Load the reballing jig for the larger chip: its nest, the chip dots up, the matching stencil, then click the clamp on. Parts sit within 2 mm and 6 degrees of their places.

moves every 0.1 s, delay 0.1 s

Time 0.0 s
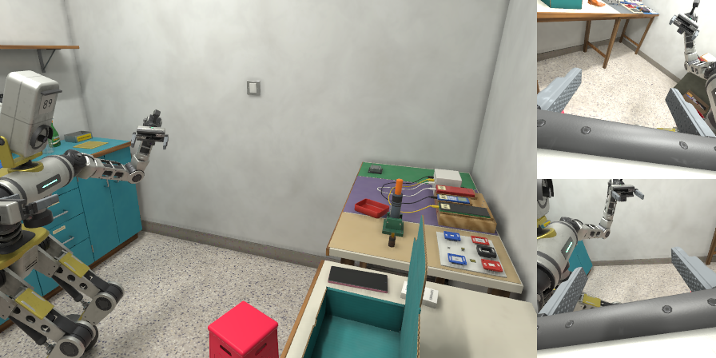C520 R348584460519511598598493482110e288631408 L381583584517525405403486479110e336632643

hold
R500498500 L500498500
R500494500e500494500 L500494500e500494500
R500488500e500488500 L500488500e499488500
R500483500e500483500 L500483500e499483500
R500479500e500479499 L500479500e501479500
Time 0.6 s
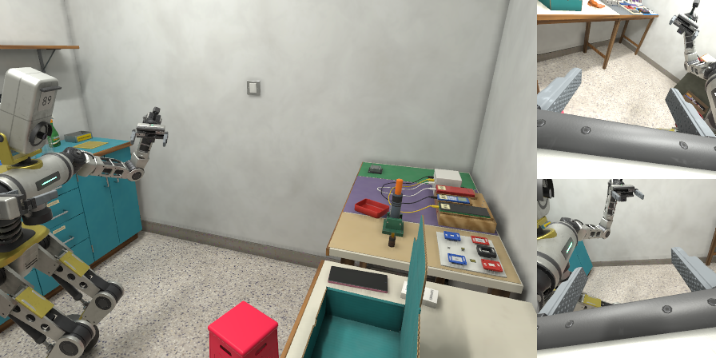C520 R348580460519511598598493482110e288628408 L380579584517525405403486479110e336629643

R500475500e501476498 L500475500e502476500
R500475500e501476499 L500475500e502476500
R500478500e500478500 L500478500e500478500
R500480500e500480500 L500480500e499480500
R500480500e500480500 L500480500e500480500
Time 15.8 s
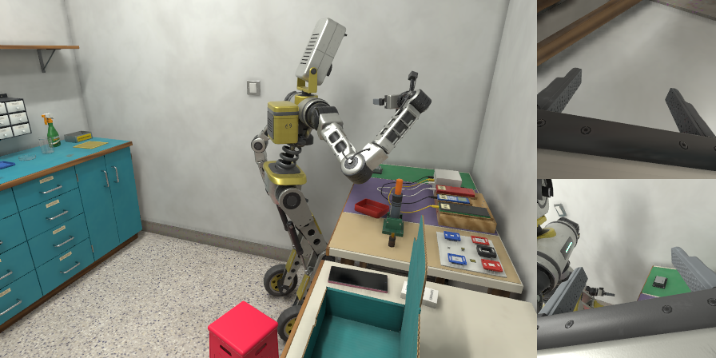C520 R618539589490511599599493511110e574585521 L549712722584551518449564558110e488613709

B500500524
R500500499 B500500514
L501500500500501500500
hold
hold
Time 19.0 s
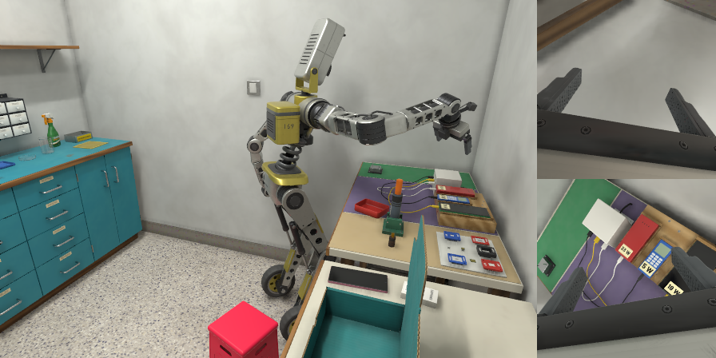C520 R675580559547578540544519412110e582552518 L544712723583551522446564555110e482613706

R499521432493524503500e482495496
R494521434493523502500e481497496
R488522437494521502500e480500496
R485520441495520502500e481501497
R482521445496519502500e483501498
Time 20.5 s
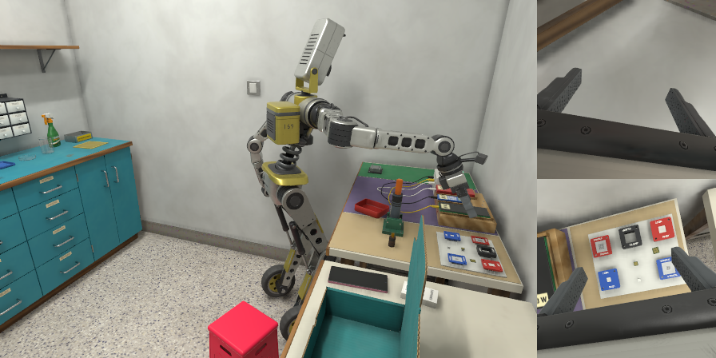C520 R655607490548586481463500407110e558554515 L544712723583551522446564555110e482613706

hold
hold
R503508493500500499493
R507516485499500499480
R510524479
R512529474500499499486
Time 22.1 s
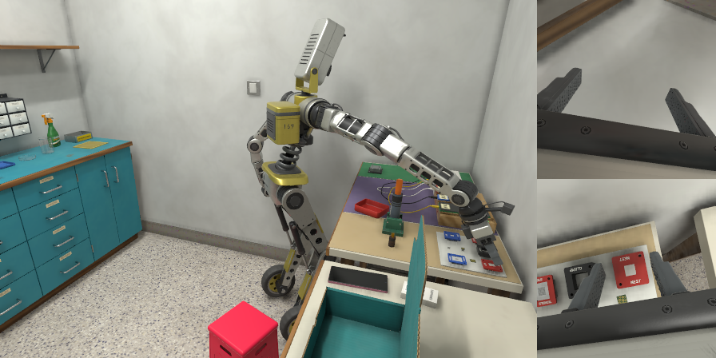C520 R666635464551584480464500407059e589561521 L544712723583551522446564555110e482613706

hold
hold
R500505499
R500511499
R500514500
R500513500
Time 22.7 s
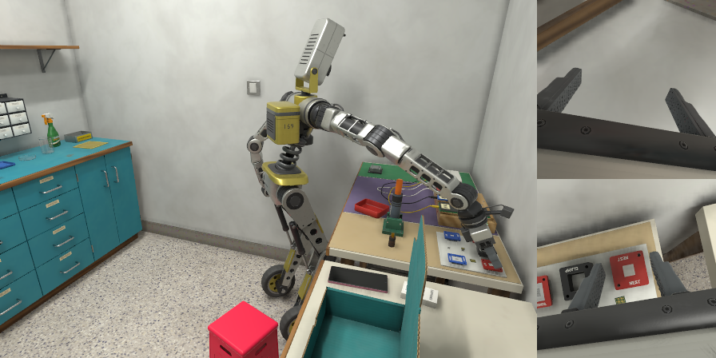C520 R666638464551584480464500407059e591562522 L544712723583551522446564555110e482613706

R500508500
R500503500
hold
hold
R500500500500499499497
R500500500500499499497
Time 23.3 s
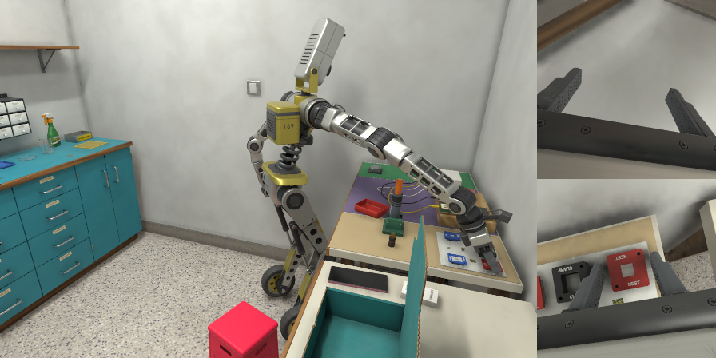C520 R665641464551584480464500407059e593565523 L544712723583551522446564555110e482613706

R499500500500500500497
hold
R500500500500500500497
hold
R500500500500500500497
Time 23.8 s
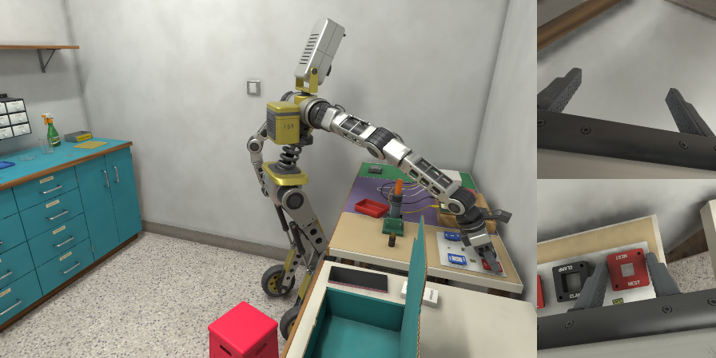C520 R665641464551584481464500407050e593564523 L544712723583551522446564555110e482613706

hold
R500500500500500500497
hold
R500497500500500500497
R500491500500500500497
R500487500500500500497
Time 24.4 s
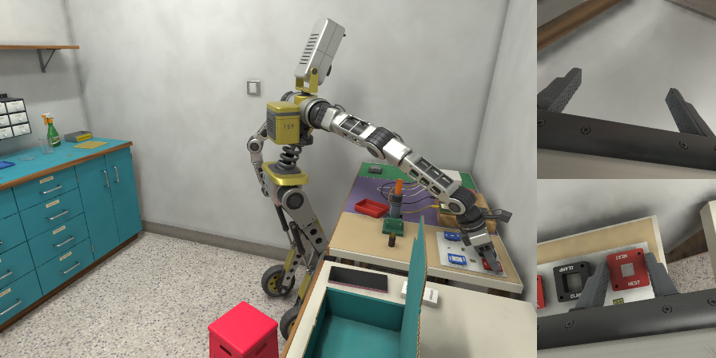C520 R665640464551584481465500406048e592564523 L544712723583551522446564555110e482613706

R500486500500500500497
R500489500500500500497
R500495500500500500497
R500499500500500500497
R500500500500500500497
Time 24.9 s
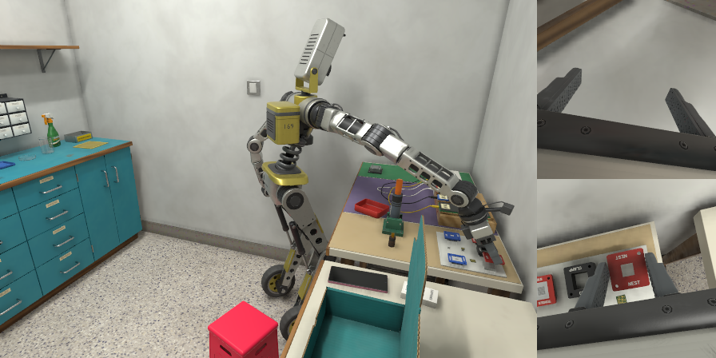C520 R665635464551584481464500407048e589561521 L544712723583551522446564555110e482613706

R500500500500500500497
R500497503500500500497
R501492512500500500497
R501486522500500500497
R501482531500500500497
R501478536500500500497
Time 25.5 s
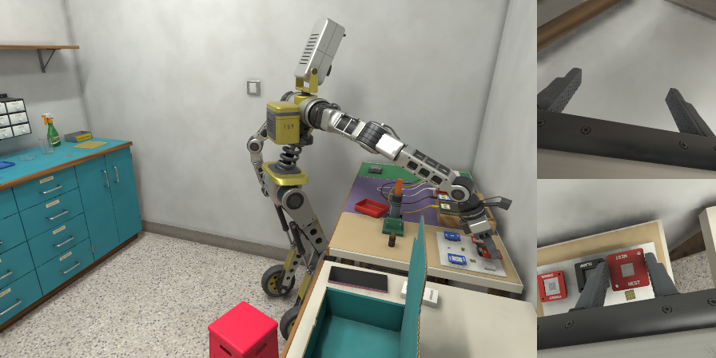C520 R666632469551584481464500407048e583559518 L544712723583551522446564555110e482613706

R500477542500500500497
R499478547
R498480550500500500497
R497483552500500500497
R496486553500500501497e490500498
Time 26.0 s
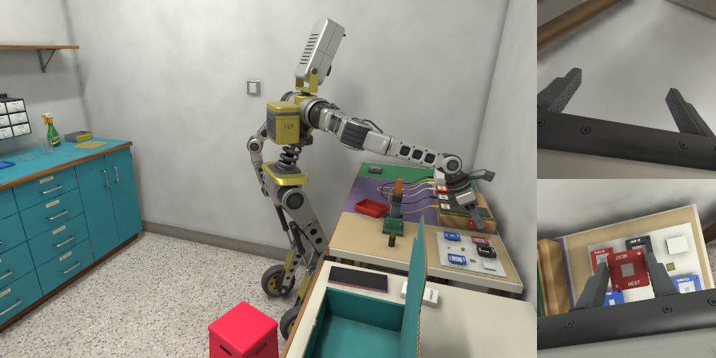C520 R665620492551583480464500407047e568555515 L544712723583551522446564555110e482613706

R496488553500500501497e494502499
R496490553501500500497e498501500
R495491553501500500497e502500500
R494492554501500500497e507501501
R494493554500499500497
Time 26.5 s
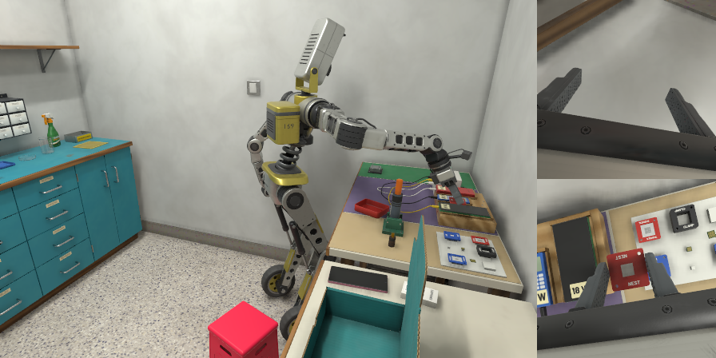C520 R663613521551584480464500407047e566555515 L544712723583551522446564555110e483613706

R494495554500499500497
R494496554501500500497
R493496553501500501497
R492497553500500501497
R492499554500500500497
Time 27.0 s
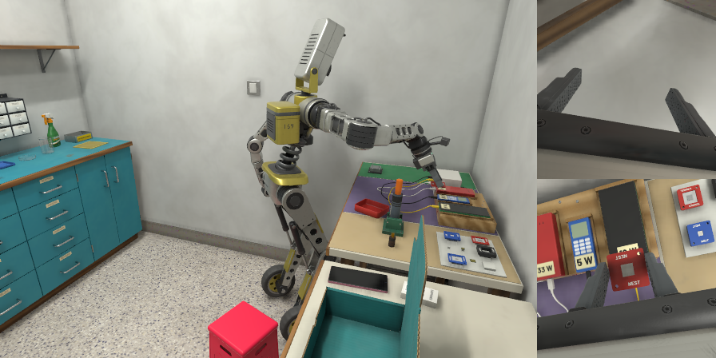C520 R659610550551584481464500407047e575556516 L544712723583551522446564555110e482613706

R493499554500500500497
R493499553
R492500553e547502523
R491500554e548501528
R492500554e548501534
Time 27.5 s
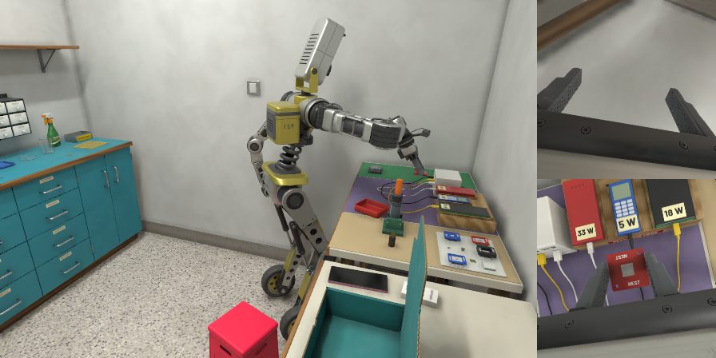C520 R655609580551584480464500407047e597558525 L544712723583551522446564555110e483613706

R492501553e547499541
R492501553
R491502554
R490502554
R490502554e529501555
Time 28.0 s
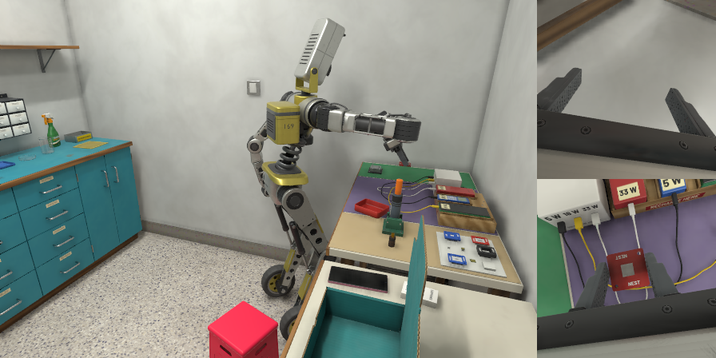C520 R650610609551584480464499407047e622559548 L544712723583551522446564555110e482613706

R490503554e525488559
R490504554e519477559
R490504553e512483560
R490504553e506488559
R489506552e501493557
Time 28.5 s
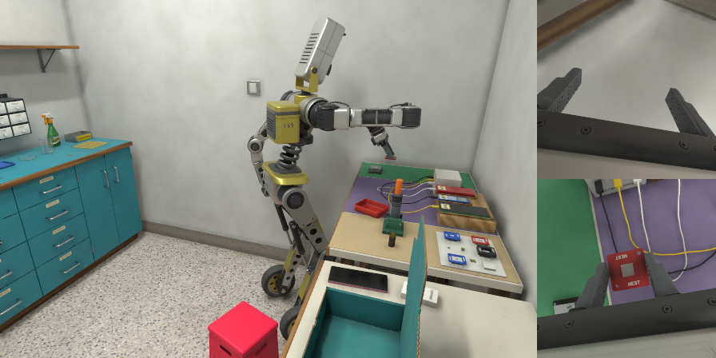C520 R644611638551583480464499407047e634553580 L544712723583551522446564555110e483613706

R488507552e497500554
R488510552
R486514551
R484518548
R484520545
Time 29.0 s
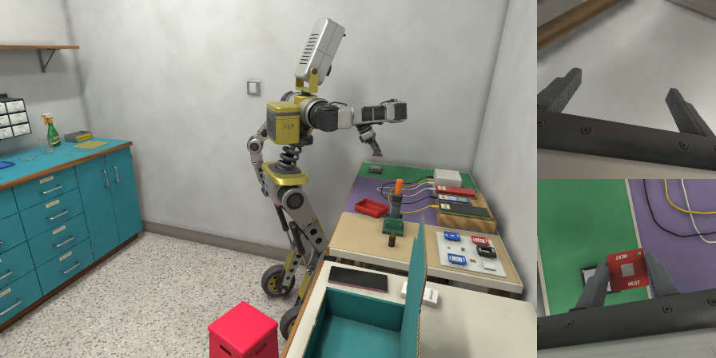C520 R638616666551584480464499407047e631554611 L544712723583551522446564555110e482613706

R485520541
R487517533
R490513524
R495507514501499500497
R499503505501500500497
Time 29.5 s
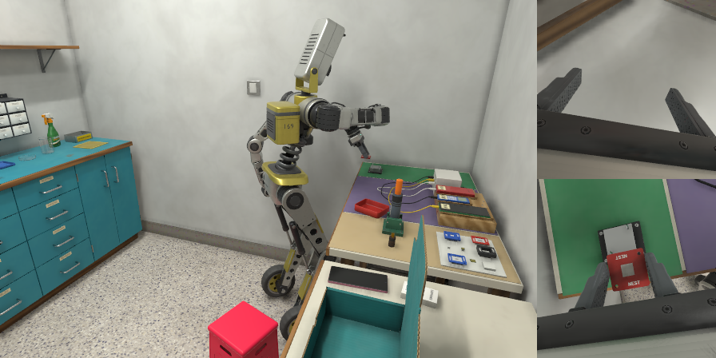C520 R630626686551584480464499407047e622562630 L544712723583551522446564555110e482613706

R500500500501500500497
R500500500500500500497
hold
R500500500
hold
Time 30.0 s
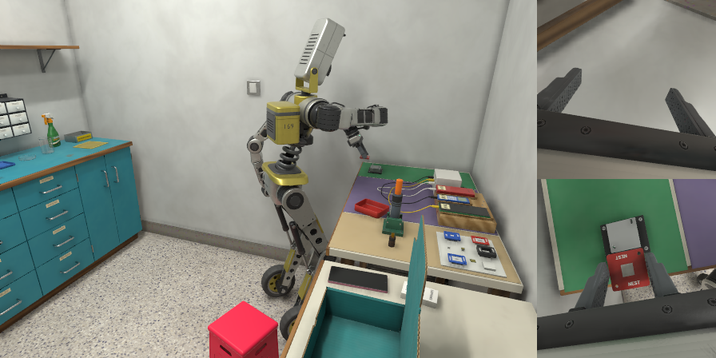C520 R630627688551584480464500407047e621563631 L544712723583551522446564555110e482613706

hold
R511501496
R522504492
R529506490
R530507489
R522510492
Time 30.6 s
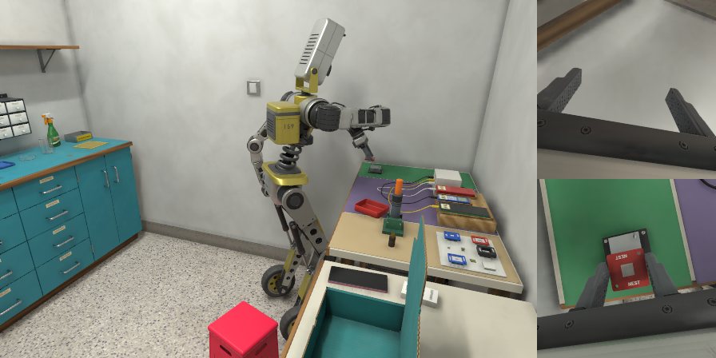C520 R638628685551584480464500407047e623563628 L544712723583551522446564555110e482613706

R512513496
R505509499
hold
hold
R499500500500500500497
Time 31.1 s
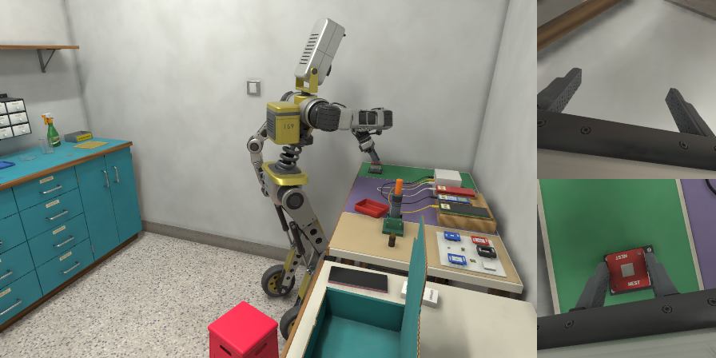C520 R644632683551584480464500407047e625565625 L544712723583551522446564555110e482613706

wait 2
R500502500
R500505500
R500507500
R500508500
R500509500
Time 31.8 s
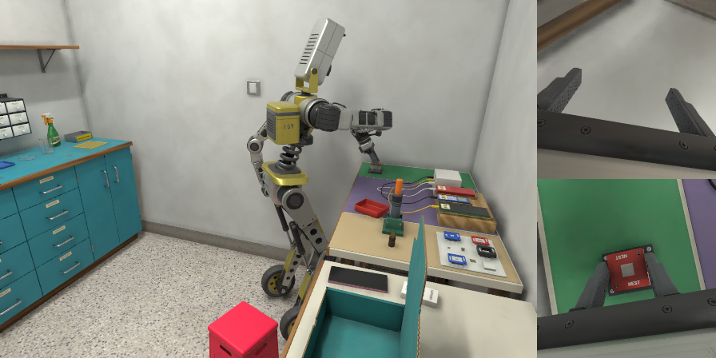C520 R644634683551584480464500407047e624566625 L544712723583551522446564555110e482613706

R500509500
R500506500
hold
hold
R500500500500500500510
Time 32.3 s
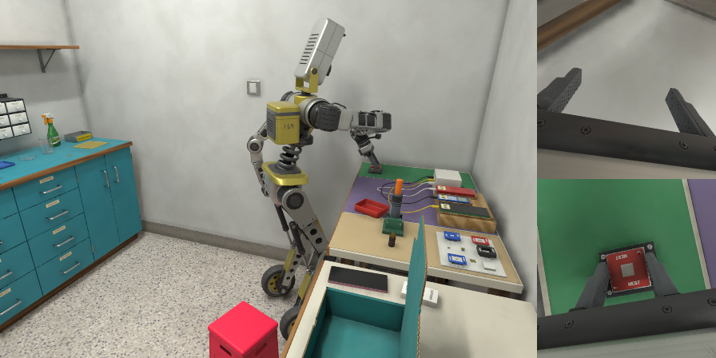C520 R644638683551584480464500407047e624568626 L544712723583551522446564555110e482613706

hold
hold
hold
R500496500
R499488500
R498483500
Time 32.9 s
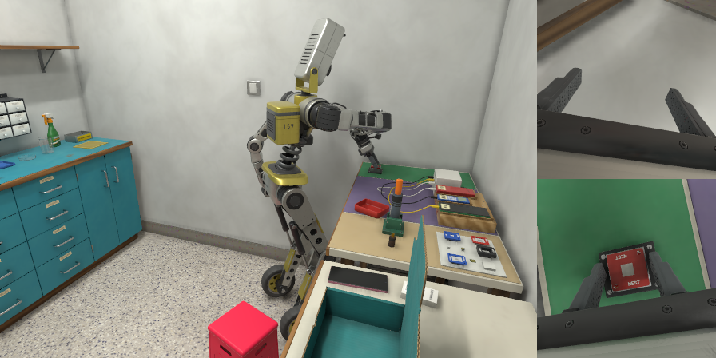C520 R644637683551584480464500407058e624568626 L544712723583551522446564555110e482613706

R498483501
R499487501
hold
hold
hold
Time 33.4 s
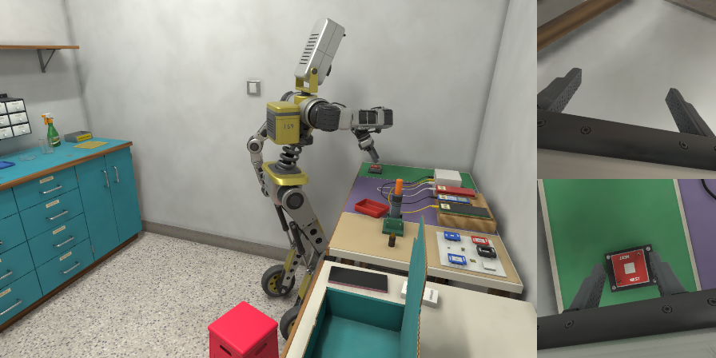C520 R644630683551584481464500407058e625564625 L544712723583551522446564555110e482613706

R501495487
R502490473500499501500
R503486461
R503485455501500502497
R503485450501500502500
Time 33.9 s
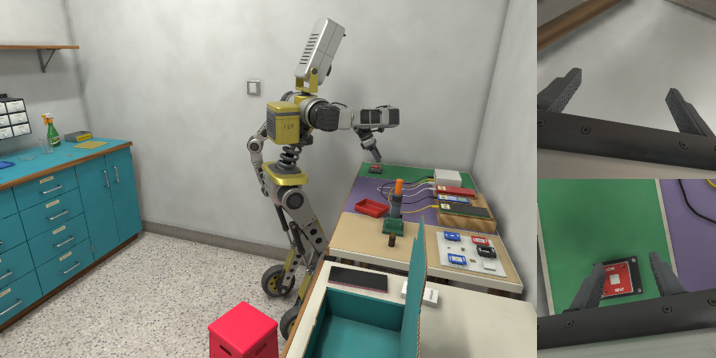C520 R644626673551584481465500406058e630560615 L544712723583551522446564555110e482613706

R503487447500500502500e510484446
R504489446500500502500e505486447
R504491446500500502497e501488444
R503493445500500502500e496491444
R503493445500500502500e491492442
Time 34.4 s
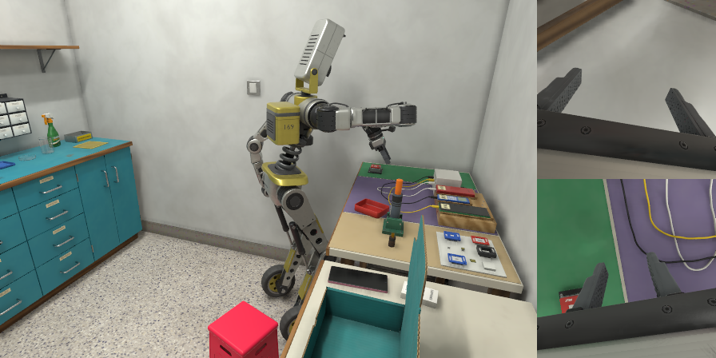C520 R646620644548586483466500406052e634553586 L544712723583551522446564555110e482614706

R503495445500499502500e485493441
R504495445500499501496
R504496445500500501500
R504497445500500502500
R503498445500500502500
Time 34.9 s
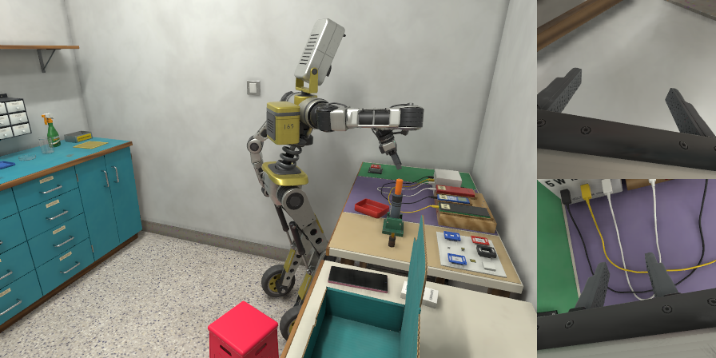C520 R648617614546587484467500406048e625550553 L544712723583551522446564555110e482614706

R503498445500500502495
R503499445e452505454
R504499444500500501497
R504500444501499502500
R504500445
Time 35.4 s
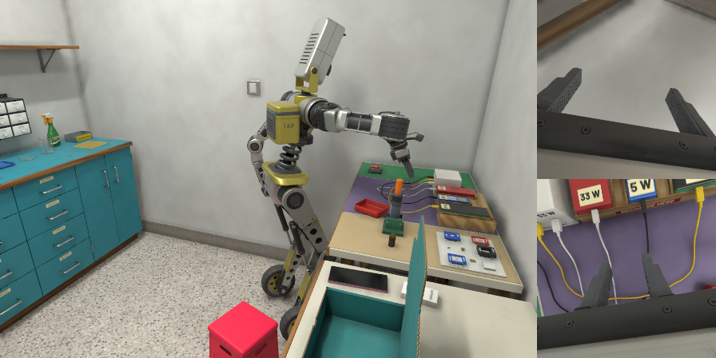C520 R650616584543589485468500405040e600553527 L544712723583551522446564555110e483613706

R503500445500500501500
R503501445500500502495
R503502444500499502500e459513491
R503502445500499502500e465513494
R503503445
